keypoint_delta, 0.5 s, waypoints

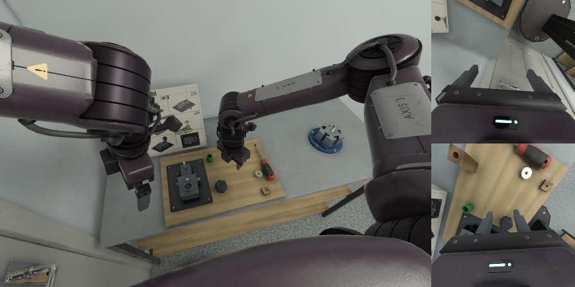R 68 605 374, 8 99 9, 73 0 -68, 46. L -183 377 181, -26 96 -10, 56 6 -83, 110. Base. Head -17 52. Camera 751, 0 79 61, 100 0 0

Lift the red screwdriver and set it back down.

R590516488463485519498486607 L501501500499499500499499501 B500500500
